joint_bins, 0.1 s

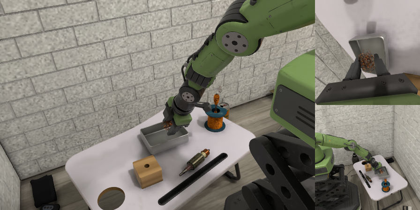R joints -23 115 -23 39 -11 -4 -46, 538 154 329, 46 15 -87, -89 9 -45, 39. Torso joints 21. Camera -113 444 900, 78 -30 -56, -40 -91 -7

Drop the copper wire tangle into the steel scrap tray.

128 128 128 128 128 128 128 161 128
